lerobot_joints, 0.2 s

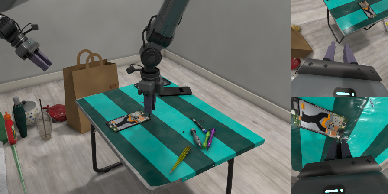R joints -7 89 -56 115 -30 -23 -149, 172 -459 48, 0 0 -100, 95 -33 0, 17. L joints 44 41 -87 113 -34 -16 -134, 319 -20 137, 3 -69 -72, -100 -4 0, 29. Torso joints 159. Base. Camera -843 -553 637, 88 10 -47, 11 -99 0
{"right_j1.pos": -6.6, "right_j2.pos": 88.7, "right_j3.pos": -56.2, "right_j4.pos": 115.0, "right_j5.pos": -29.7, "right_j6.pos": -23.5, "right_j7.pos": -149.0, "right_grip.pos": 19, "left_j1.pos": 44.2, "left_j2.pos": 41.5, "left_j3.pos": -86.8, "left_j4.pos": 113.0, "left_j5.pos": -33.6, "left_j6.pos": -15.9, "left_j7.pos": -134.4, "left_grip.pos": 31, "t1.pos": 158.8, "forward.pos": 0.0, "left.pos": 0.0, "turn_left.pos": 0.0}

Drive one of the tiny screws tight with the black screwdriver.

{"right_j1.pos": -6.5, "right_j2.pos": 88.0, "right_j3.pos": -56.2, "right_j4.pos": 114.5, "right_j5.pos": -30.2, "right_j6.pos": -23.5, "right_j7.pos": -149.1, "right_grip.pos": 1, "left_j1.pos": 44.2, "left_j2.pos": 41.6, "left_j3.pos": -86.8, "left_j4.pos": 113.1, "left_j5.pos": -33.6, "left_j6.pos": -15.9, "left_j7.pos": -134.4, "left_grip.pos": 31, "t1.pos": 158.5, "forward.pos": -0.1, "left.pos": -0.1, "turn_left.pos": 0.0}
